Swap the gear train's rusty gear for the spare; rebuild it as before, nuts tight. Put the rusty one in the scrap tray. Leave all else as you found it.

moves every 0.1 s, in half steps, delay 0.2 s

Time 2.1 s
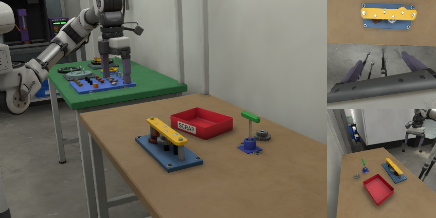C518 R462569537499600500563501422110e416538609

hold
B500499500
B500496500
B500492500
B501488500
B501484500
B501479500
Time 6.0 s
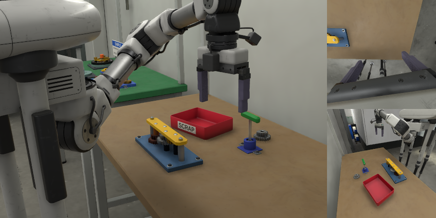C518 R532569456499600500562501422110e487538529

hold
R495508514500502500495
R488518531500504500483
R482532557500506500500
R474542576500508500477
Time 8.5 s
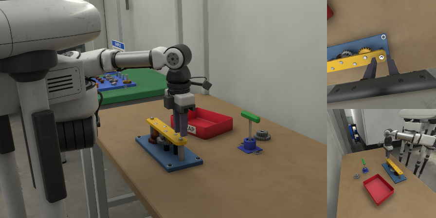C518 R509610517499600500540500408028e425559548

R500512500
hold
hold
R500500500499500502472
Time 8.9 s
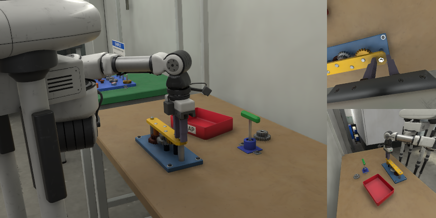C518 R509613517500600500540500408028e425562548

hold
hold
hold
hold
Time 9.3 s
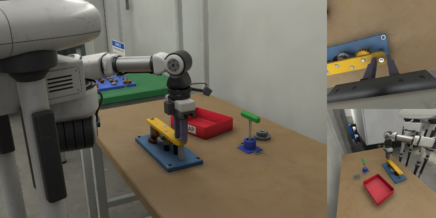C518 R509614517499600500540500408028e425562548

hold
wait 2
R498500499500456500500
R498500499501410498500
R500500497501390498500
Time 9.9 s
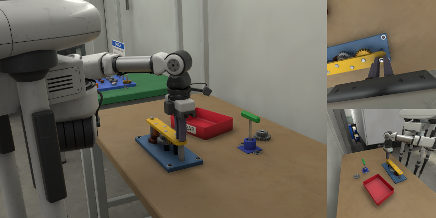C518 R509613517499600500540500408012e425562548

R500500497500388500500
R500500497500388500500
R501500498500388500500
R501500498498388499500e499486494
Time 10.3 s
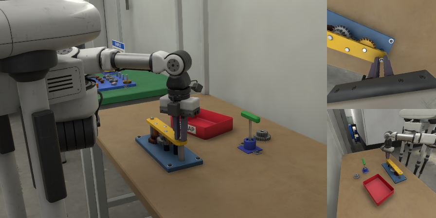C518 R509613517499600500590501457012e424554546

R502500497498388499500
R502500497498388499500e502504501
R502500497501386498500e499502502
R502500497501386498500e501514506
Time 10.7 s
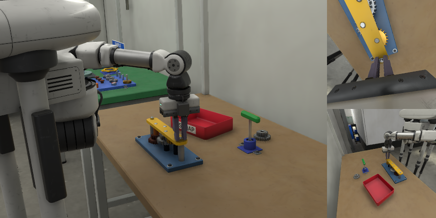C518 R508613518499600500593501537012e423549544

R504500498500388497500
R504500498500388497500e500502500
R504500498500388497500e499506502
R504500498500388497500e498498499
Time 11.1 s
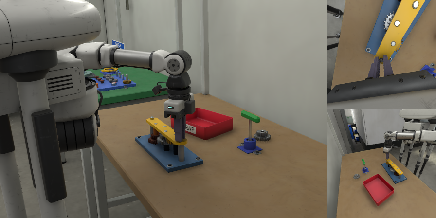C518 R508613517498600500537501593012e423549545

R504500498501388498500e502502501
R503500500501386498500e500502500
R503500500501388498500e500508503
R503500500501388498500e500494497
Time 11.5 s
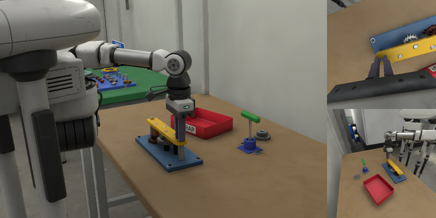C518 R508613517498600500458500591012e423550545

R503500500501388498500e502502501
R503500500501386498500e498496499
R503500500501388498500e500500500
R502500501501388498500e498500499
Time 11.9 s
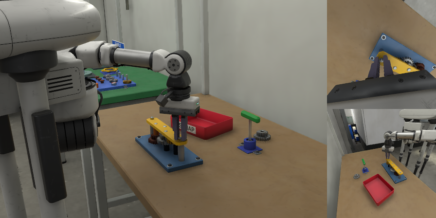C518 R508613517499600499405499531012e423550545

R502500501501396498500
R502500501501434498500
R502500501501474498500
hold
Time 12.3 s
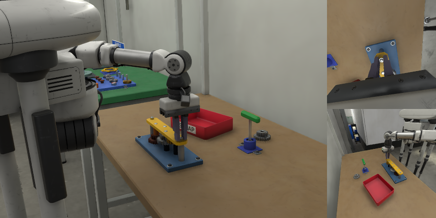C518 R509613517499600499412499453012e423548544

hold
R502500501500502500510
R502500501500500500507
hold
hold
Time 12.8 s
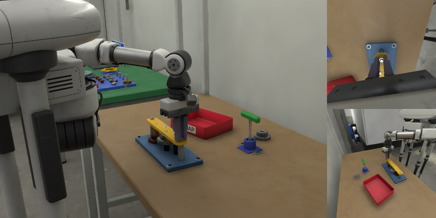C518 R509613517499600499417499444012e423547543

R500500500500508500500
R498500499500546500500
R498500499500586500500e503540515
R500500500500606500500
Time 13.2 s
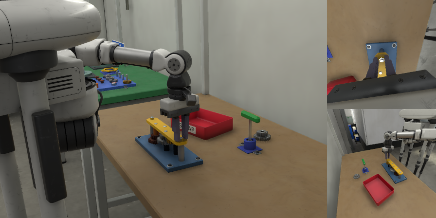C518 R509613517499600499417499445019e423547544

R500500500500610500500
R500500500500610500500
R500500500500610500500
R500500500500610500500e507542510
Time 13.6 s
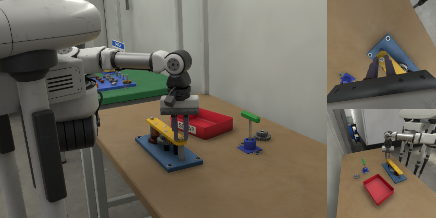C518 R509613517499600499402499522019e424555547

R500500500500610500500
R500500500500610500500
R500500500500610500500
R500500500500610500500e499504502
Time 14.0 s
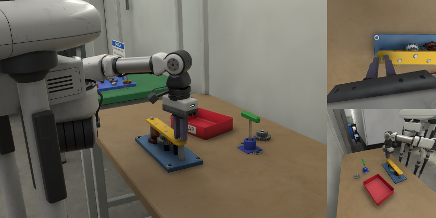C518 R509613517499600499448500585019e425564549

R500500500500610500500
R499500502500610500500e500502500
R500502500500610500500e497488498
R500500500500610500500
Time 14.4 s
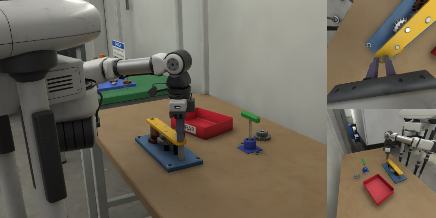C518 R509613517499600500526501597019e426567550

R498500499500610500500e502508501
R500500500500610500500e498496499
R500500500500610500500
R500500500500610500500e502508501
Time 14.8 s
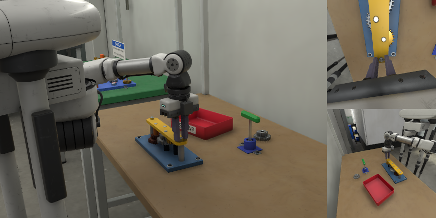C518 R509613517499600500587501549019e426567550

R500500500500610500500e498494499
R500500500502610501500
R500500500502610501500e503508502
R500500500500610500500e500490497
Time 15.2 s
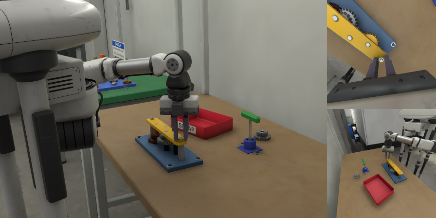C518 R509613517499600500596500471019e426567549

R500500500500610500500
R500500500500610500500
R500502500499602502500
R499500502500564500500
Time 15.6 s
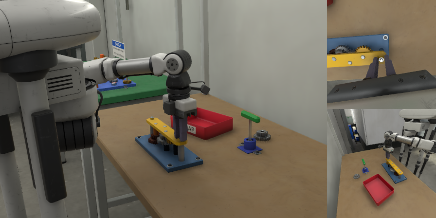C518 R509613517499600500545500411019e426567550

R500498500500526500500
hold
R500500500500500500491
hold
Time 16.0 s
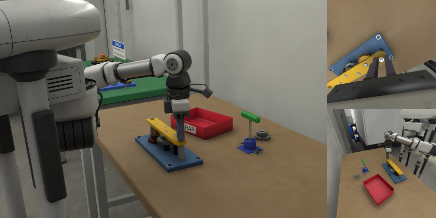C518 R509613517499600500507500400019e427572550

R500500500
hold
hold
R500500500500500500496
